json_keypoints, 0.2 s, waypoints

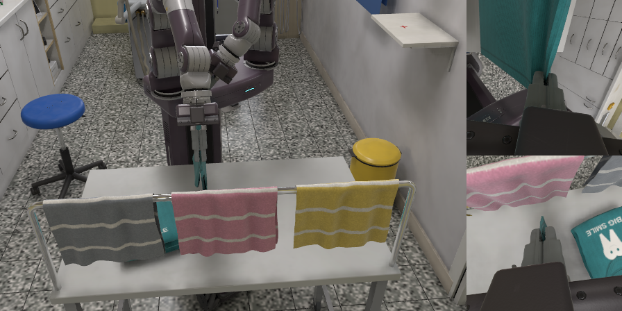R 523 -356 1101, 44 -25 -86, -51 -86 -1, 5. L 232 -178 1097, -22 -61 -76, -38 -67 64, 4. Base. Camera 1277 -783 1696, -68 47 -57, 57 82 -1
{"right": {"points": [470.8, -326.0, 1204.2, 529.8, -345.2, 1100.7, 517.1, -366.6, 1100.4]}, "left": {"points": [257.5, -105.1, 1188.4, 227.1, -186.3, 1104.6, 236.2, -170.4, 1089.3]}, "base": [0.0, 0.0, 0.000]}

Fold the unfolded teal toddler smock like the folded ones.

{"right": {"points": [468.0, -341.1, 1223.8, 522.2, -357.5, 1117.2, 509.0, -380.4, 1117.3]}, "left": {"points": [251.8, -114.6, 1201.0, 220.1, -198.3, 1120.5, 227.4, -185.6, 1106.9]}, "base": [1.1, 0.1, 0.001]}
